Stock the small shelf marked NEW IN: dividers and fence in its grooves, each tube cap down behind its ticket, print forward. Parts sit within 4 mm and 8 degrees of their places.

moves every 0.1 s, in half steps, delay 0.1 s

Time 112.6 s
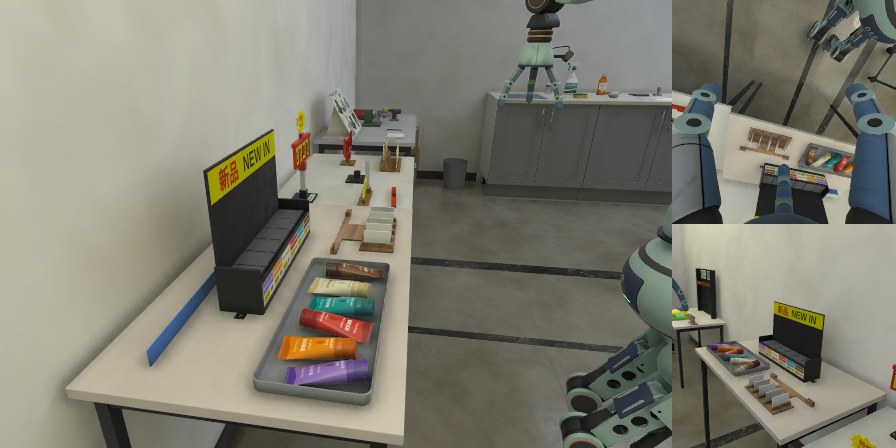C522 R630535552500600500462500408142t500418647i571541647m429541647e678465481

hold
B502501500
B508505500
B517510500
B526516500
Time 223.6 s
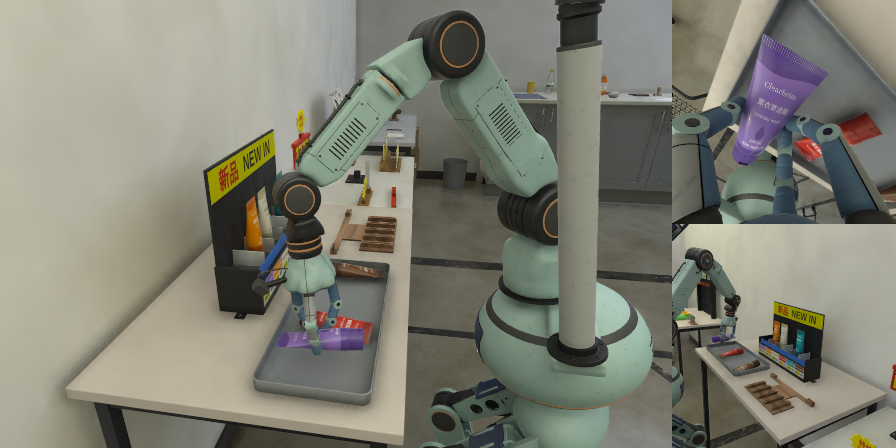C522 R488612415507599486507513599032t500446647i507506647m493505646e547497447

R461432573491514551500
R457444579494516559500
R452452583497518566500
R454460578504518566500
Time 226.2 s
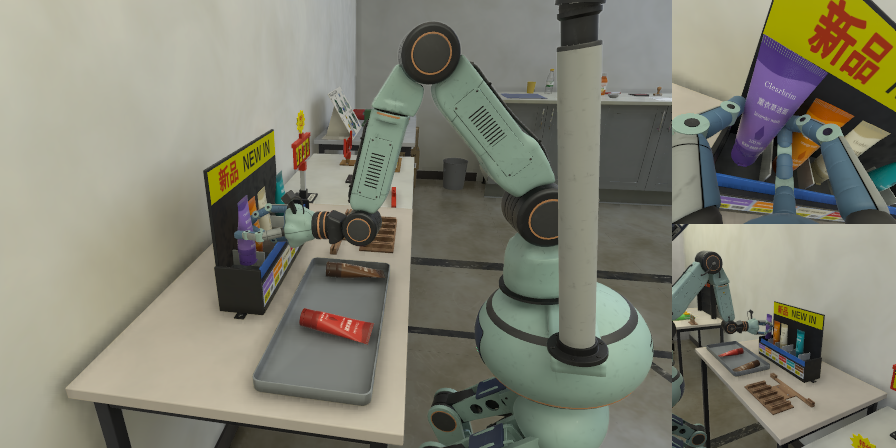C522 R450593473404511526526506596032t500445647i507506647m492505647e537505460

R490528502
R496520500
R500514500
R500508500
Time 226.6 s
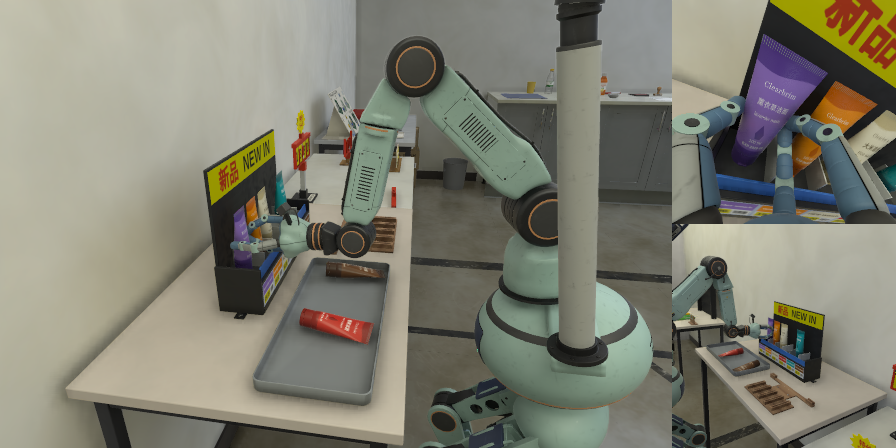C522 R448599473404511526527506596032t500445647i507506647m493505647e533509460

hold
hold
R503504501500500500500
hold
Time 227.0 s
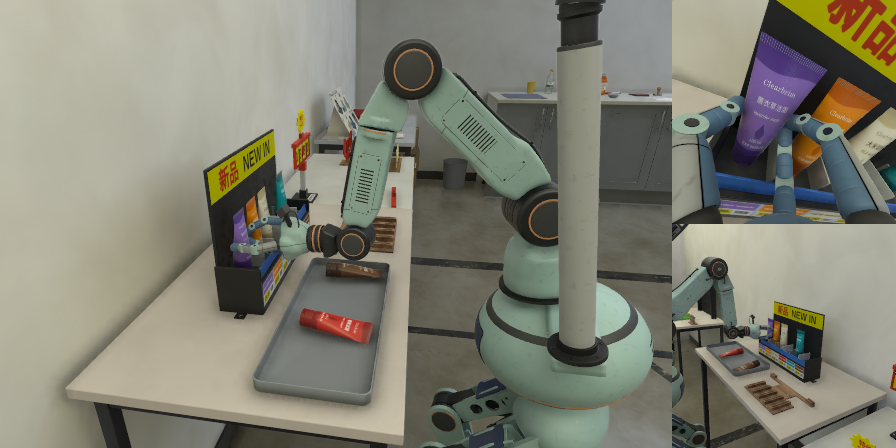C522 R448599473404511526527506596032t500445647i508506647m493505646e532509460

hold
Rt500494500i502499500m498501500
Ri503499500
Rt500494499i503499500
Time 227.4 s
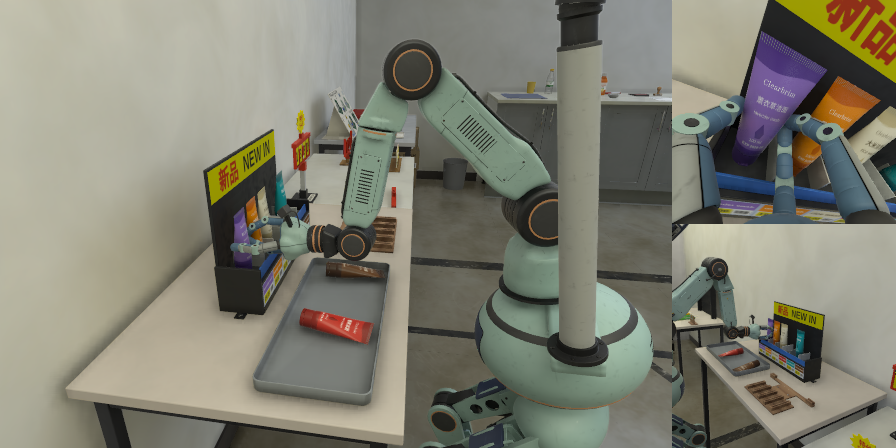C522 R448599473404510526527506596035t500442647i509505647m493505646e532510460

Rt500494499i502499500
hold
hold
hold
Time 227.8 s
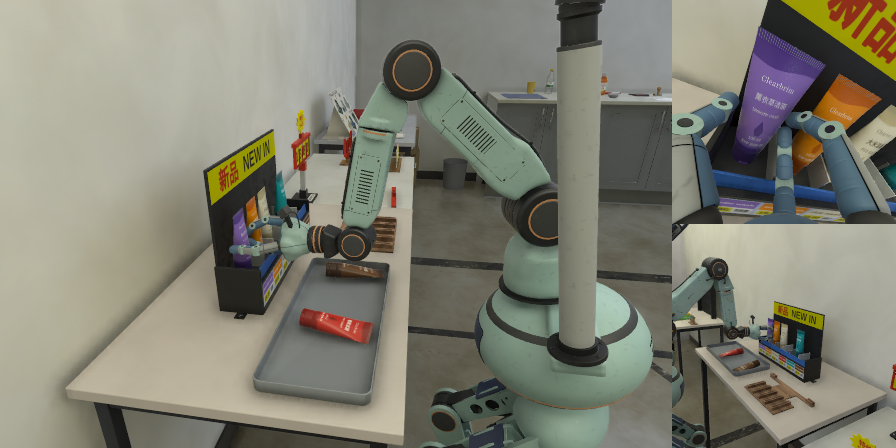C522 R448599473404511526527506596042t500435646i511504647m492506646e532510460

Rt500499500
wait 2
R501500502t500499500
R503500503
R516496498
R530492490502500499500t500499500
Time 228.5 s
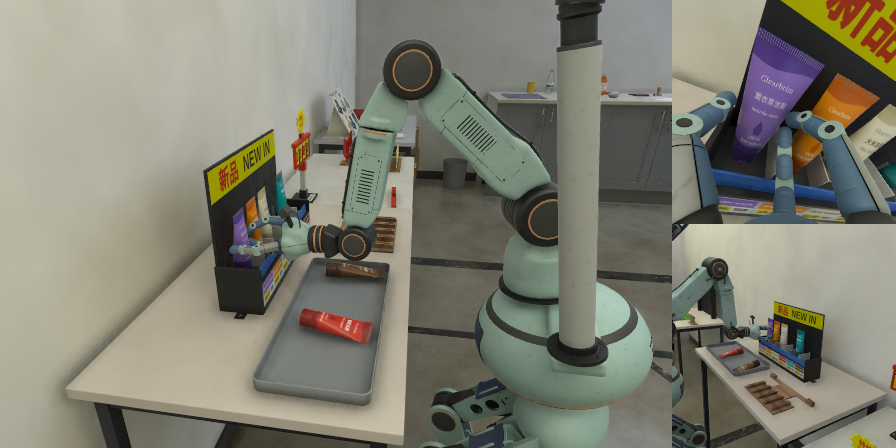C522 R450599473404511526527506596043t500433647i511504647m492506646e533509460

R543490478510496492500
R549490467521488483500t500501500m500499500
R538494452539476469500
R522498443554466458500
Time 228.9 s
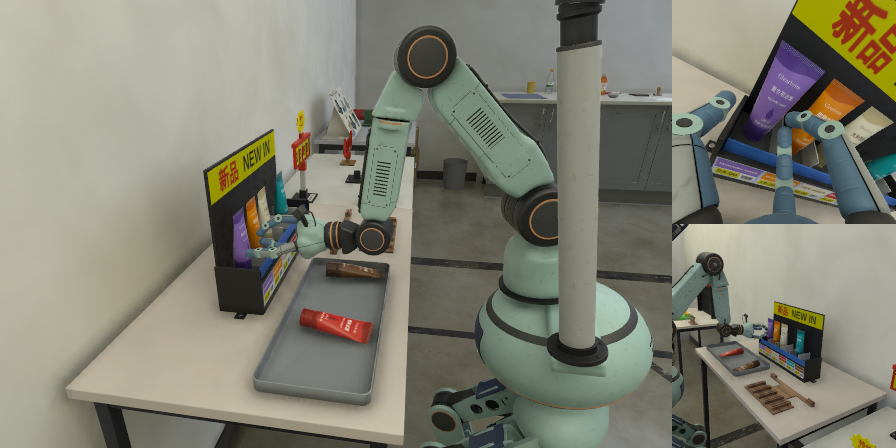C522 R459598465404520520517486598042t500434646i511504647m491505646e541502458

R516500439561460455500
R518502438563454459500
R522502443562448461500
R526502448563444463500
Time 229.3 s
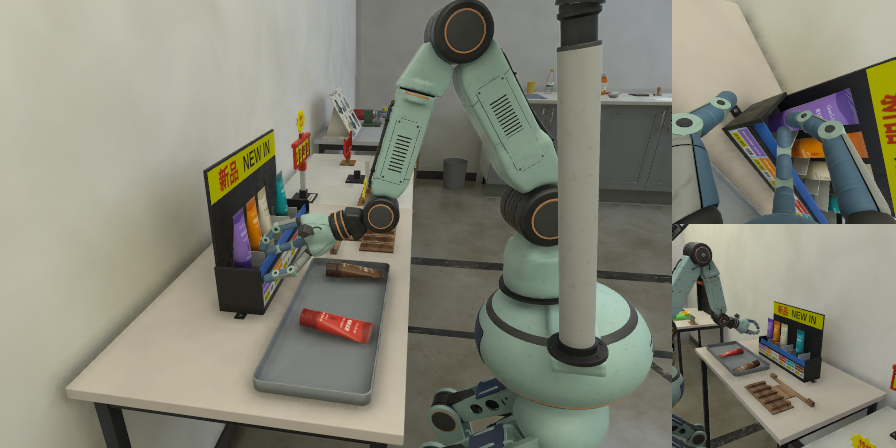C522 R463599452410543503475444579042t500434646i511504647m492505646e555492457

R530502453562442466500
R535502453559440469500
R539500458557438470500
R543502463555436471500
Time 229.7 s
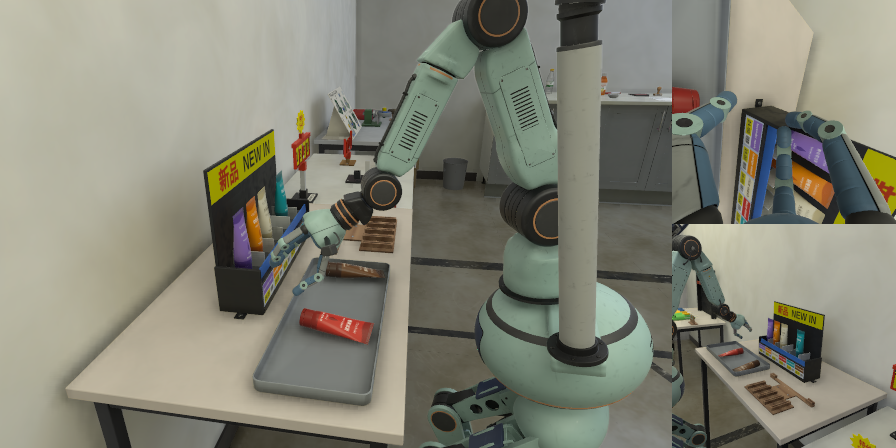C522 R470599443422562491439429535042t500434646i511504647m492505646e564488456

R549504467553434471500
R550504470551434472500
R551506472550432470500
R548510474546434470500
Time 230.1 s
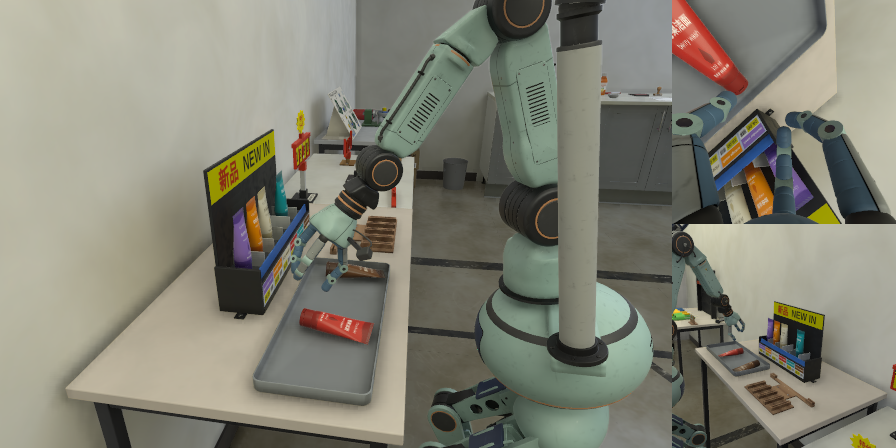C522 R483601435446583487424446465042t500434646i511504647m492505646e574485456

R543516473543436469500
R539524475543438467500
R533538475544442464500
R529552475546444466500
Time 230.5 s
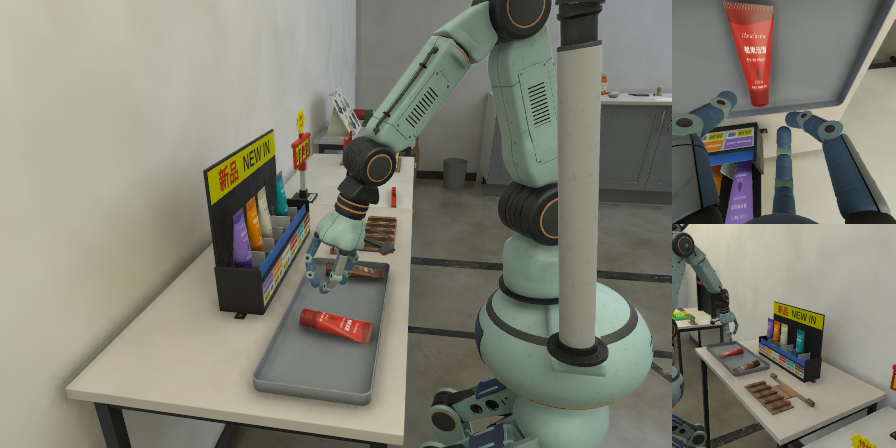C522 R493606431473596498443482420042t500434646i511504647m492505646e568486453

R520564481537454474500
R515570489527468482500
R509558496515484489500
R502536499
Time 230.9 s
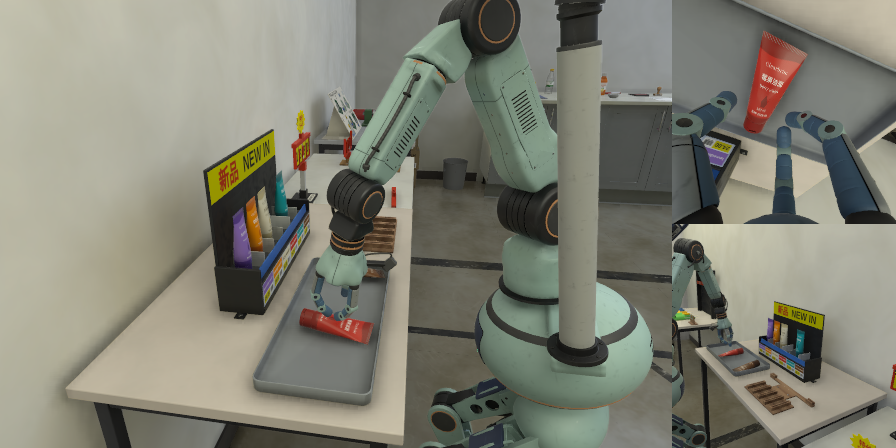C522 R497619428485598514464508407042t500434646i511504647m492505646e557491447

R501520502500498500500
R501508502
hold
hold
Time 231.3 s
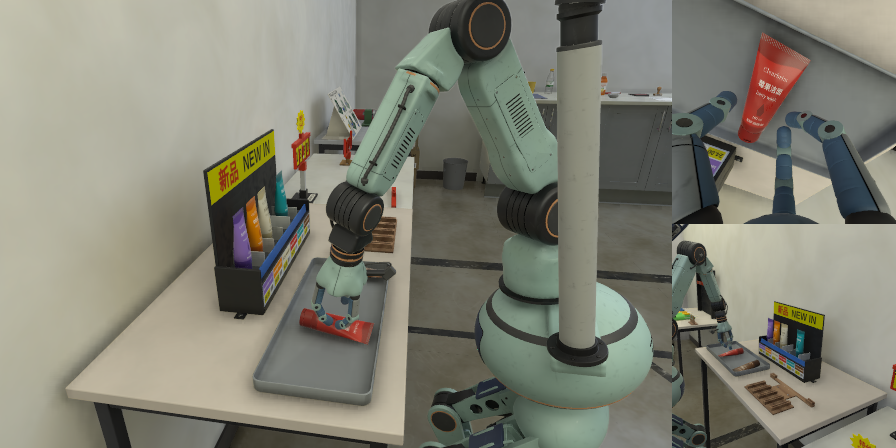C522 R497622429486598514466509406042t500434646i511504647m492505646e553494445

R499512503t500501500
R499526507
R499534507
R497534508
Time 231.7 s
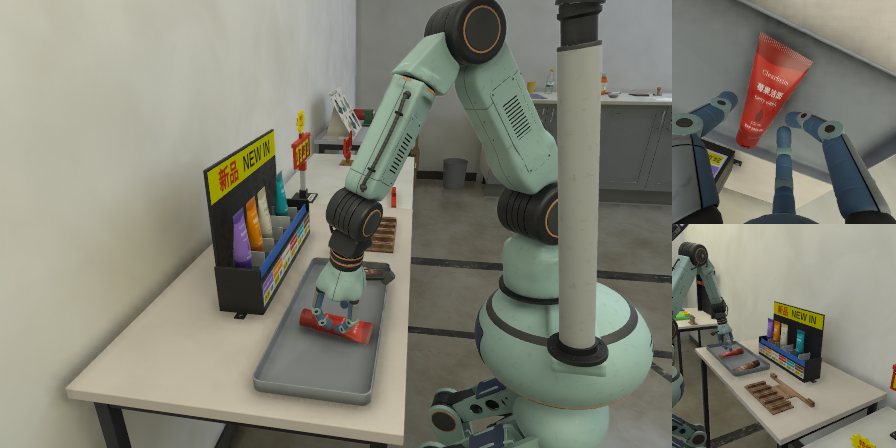C522 R496627430486598514466509406042t500435646i511504647m492505646e549496445

R498530505
R497526503
hold
R500504500
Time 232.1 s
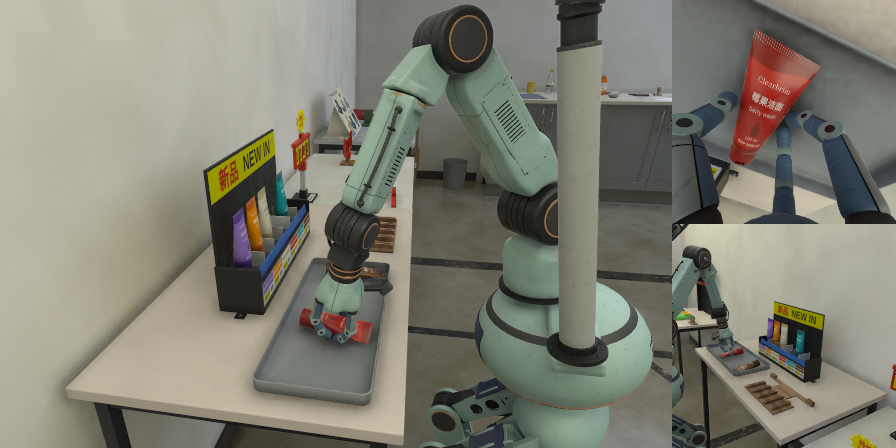C522 R496632431486598515466509406042t500435646i511504647m492505646e546498444

hold
hold
Rt500512501i495498498m503498499
Rt500513501i492499497
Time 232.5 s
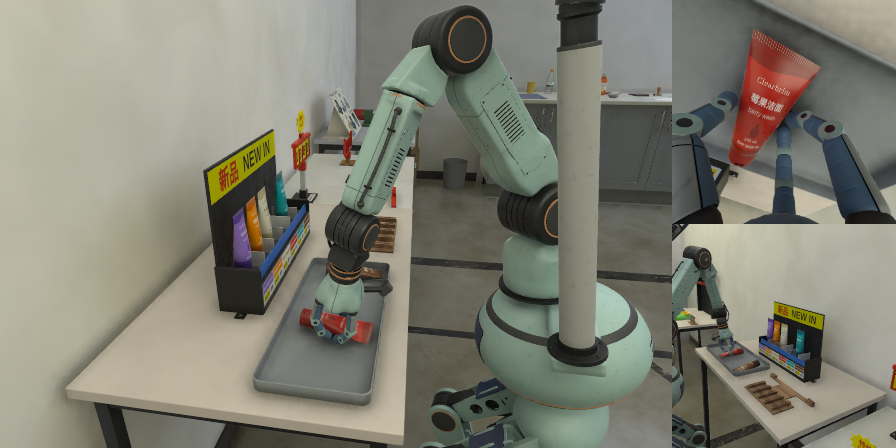C522 R496632431485598514466509406039t500438647i510504647m492505646e546498444

Rt500513500
Rt500514500i494498498m502499499
Rt500514499i495496497m504497498
Rt500514499i495494497m506495497
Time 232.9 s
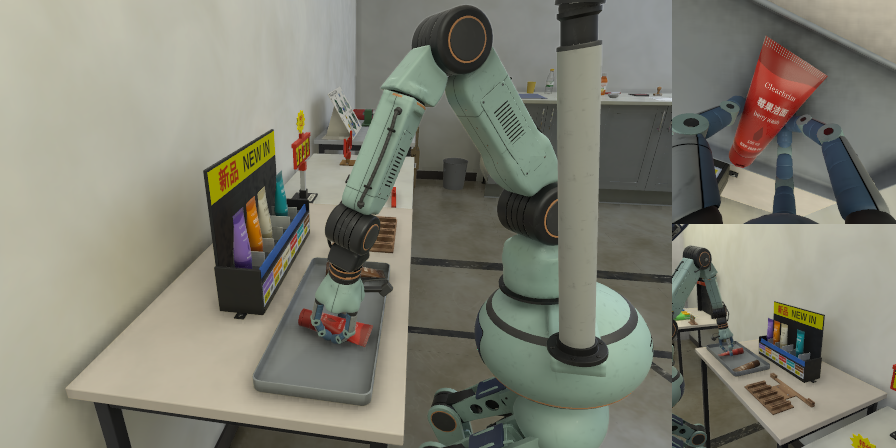C522 R496632431485598515466509406032t500446647i506507647m492506647e546498444

Rt500514499i496491496m506493496
Rt500514499m505492496
Rm504490496
hold
hold
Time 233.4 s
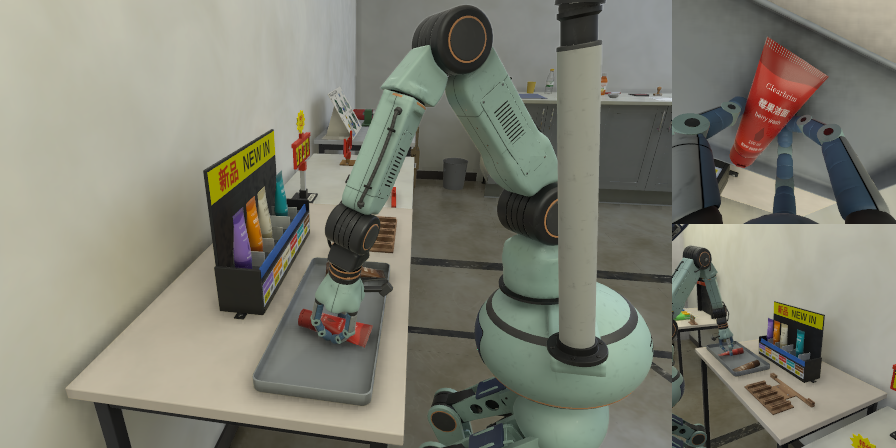C522 R496632431485598514466509406032t500447647i507507647m493506647e546498444

R500486500
R497470503500502500500
R490462517496514506500
R480462534488528514500
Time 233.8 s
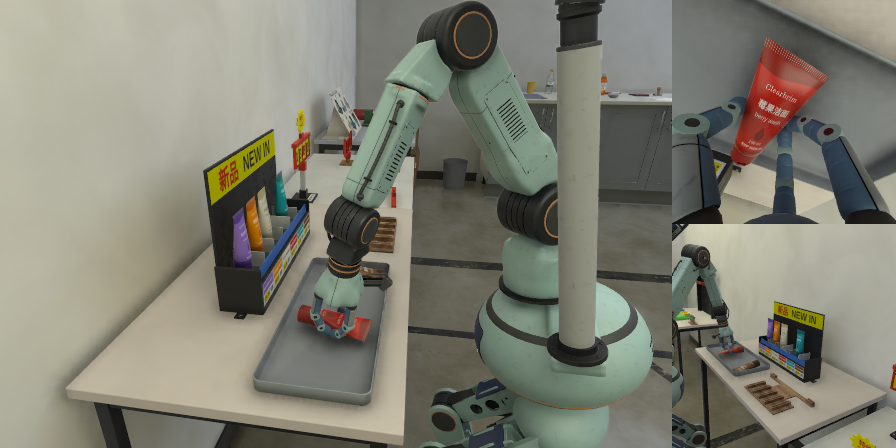C522 R495627432484598514462507408032t500447647i507507647m493506647e549496446

R468470559481548521500
R463478576475562528500
R462478585472570531500
R467474592468572533500
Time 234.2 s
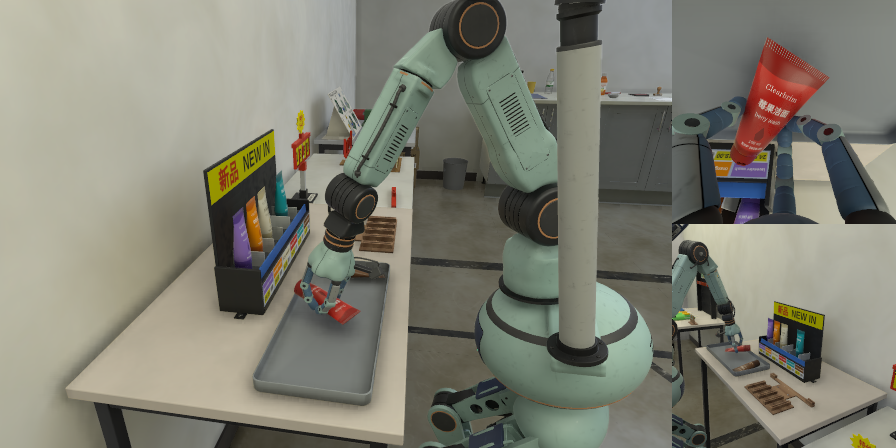C522 R487622447470595506428481433032t500447647i507507647m493506647e555492454

R472468594464572532500
R480466593461570531500
R485460593457570533500
R489456593456568534500
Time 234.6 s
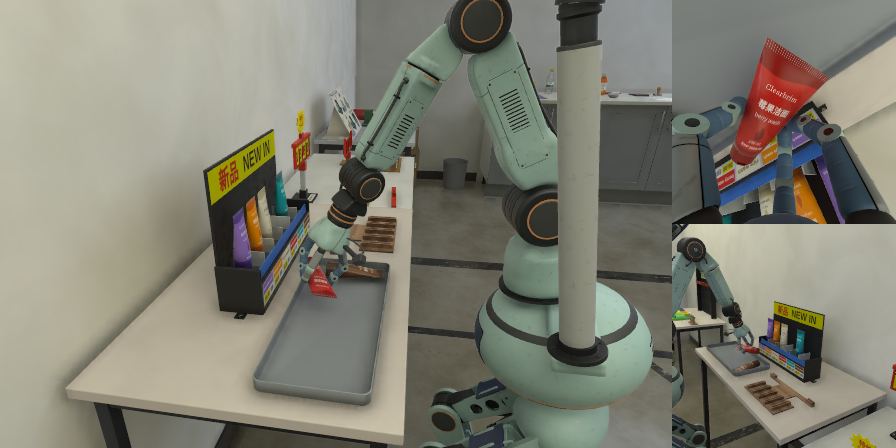C522 R481615467448586501415449489032t500447647i506507647m492506647e562490461

R497452590451566533500
R501452586449564534500
R507450584447560535500
R508448581444558536500
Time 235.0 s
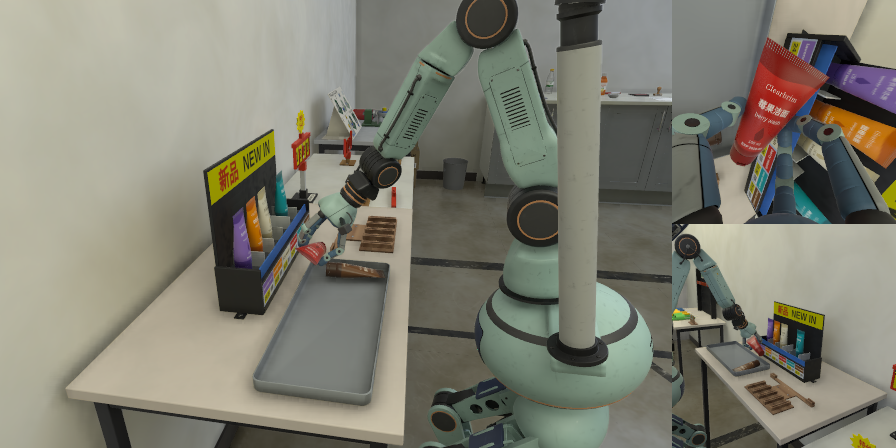C522 R481604486428570500439437549032t500447647i506507647m492505647e568488465

R506448578442554537500
R505452578441550540500
R497458581440544544500
R487462588442542548500
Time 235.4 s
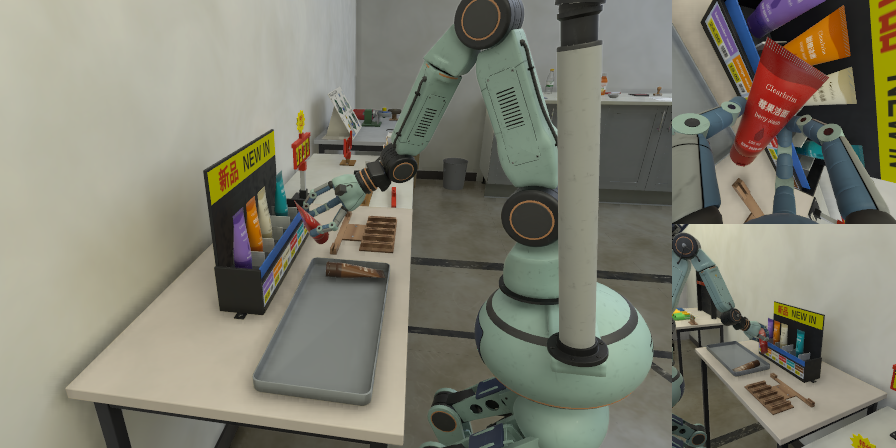C522 R481593503411546504482458589032t500447647i506507647m492505647e567489471

R472472594443542550500
R455484590447538550500
R439496573457530542500
R432506550468520528500
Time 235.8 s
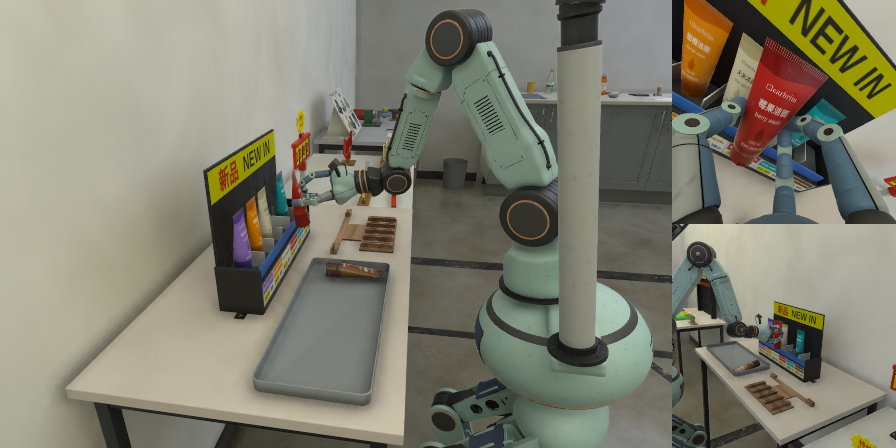C522 R471588523403517517517496599032t500447647i506507647m492506647e556499484

R442510527483510516500
R458508509
R477504501
R489502500500502500500
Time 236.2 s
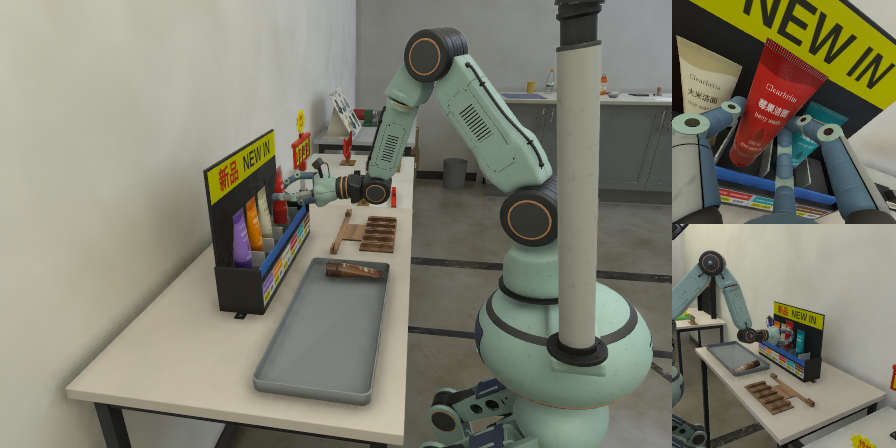C522 R462589527403511520521506598032t500447647i506507647m492506647e550504487

hold
hold
hold
R494508500502504499500t500508500i498495498m503494498
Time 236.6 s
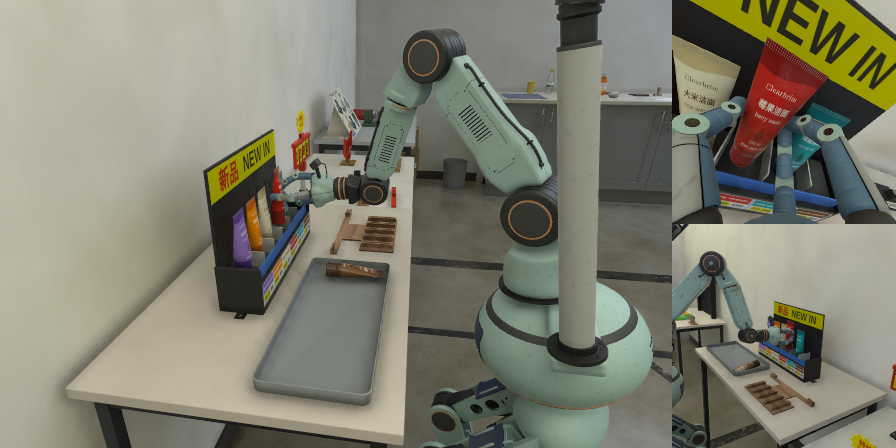C522 R461589527403511521522506597032t500447647i506507647m492506647e549504487

R486518502504508498500
R484528502504508498500
R486532504504508498500
R490528502502506499500
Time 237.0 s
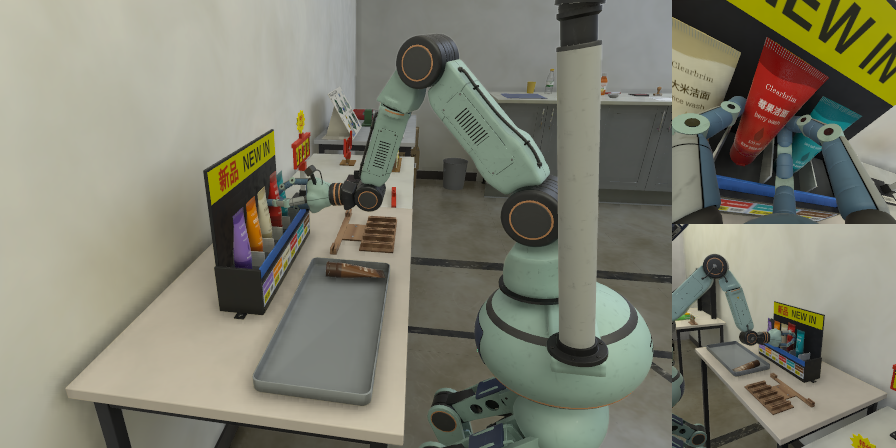C522 R458595527404512527527503596032t500446647i507507647m492506647e544508488

R496522500t500506500i498497499m502497499
R500516500
R502508499
R502504499
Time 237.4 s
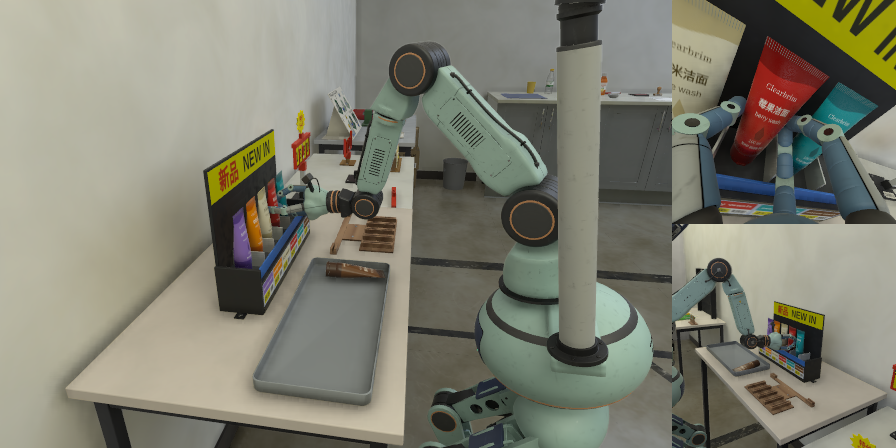C522 R458598527405512528528503596033t500446647i507507647m493506648e542511489

R500504500
hold
hold
Rt500494499i502497499m497499500
Rm497498500
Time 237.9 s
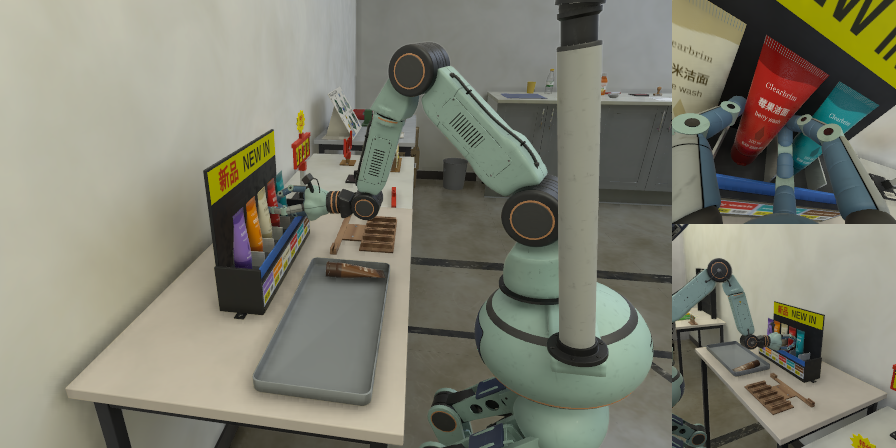C522 R458598527405512528528503596033t500445647i507507647m493506647e542511489

Rt500494499
Rt500495500m498500500
Rt500498500m500501499
Rm501501499
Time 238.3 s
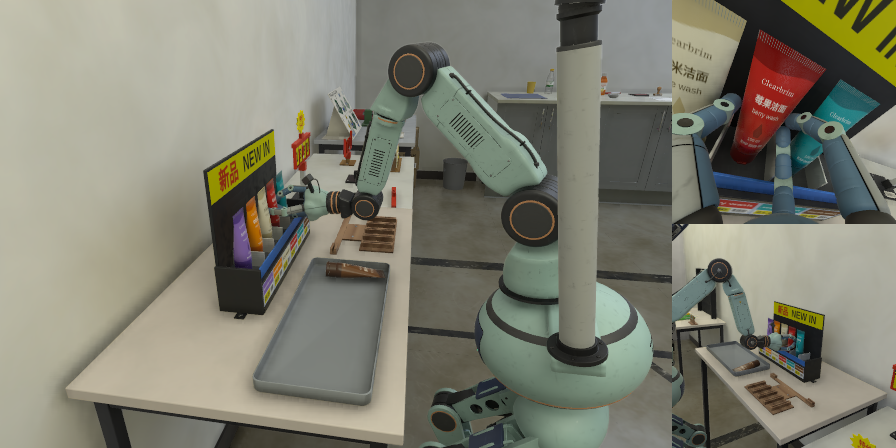C522 R458599527405512528528503596039t500438646i509505647m490504647e542511489

Rt500499500
Rt500499500
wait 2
R501500502
R505498502
R516496498
